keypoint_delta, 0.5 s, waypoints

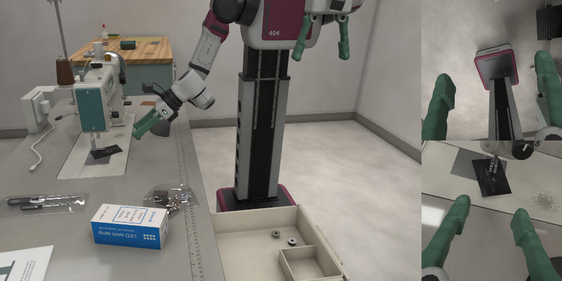R -215 377 874, -76 64 -12, -16 1 99, 54. L 251 130 734, 0 100 0, -99 0 -15, 100. Camera 1202, 0 43 90, 100 0 0

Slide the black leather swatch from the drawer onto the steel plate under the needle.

R514494501506500456493499548 L500500500499500500499500500
